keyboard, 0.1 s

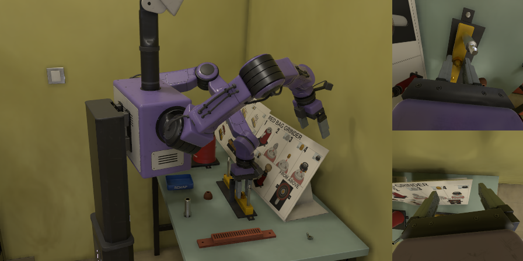R 419 481 1273, 39 90 20, 45 0 -89, 94. L 189 760 1304, 0 100 0, -96 0 -29, 27. Base. Camera 814, 1 36 93, 100 -1 0

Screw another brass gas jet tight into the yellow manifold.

L> r8 q2
